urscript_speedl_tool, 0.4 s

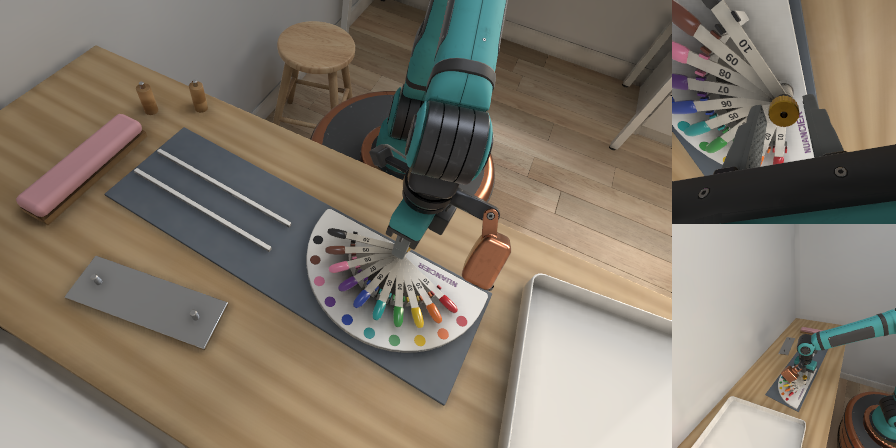R 155 575 348, 0 100 0, 53 0 85, 36. Camera 653, 6 84 54, 100 -7 0

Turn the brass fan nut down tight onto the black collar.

speedl(in_tool([0.000, 0.001, 0.000, 0.01, 0.01, -1.53]), a=5)
rq_move(173)
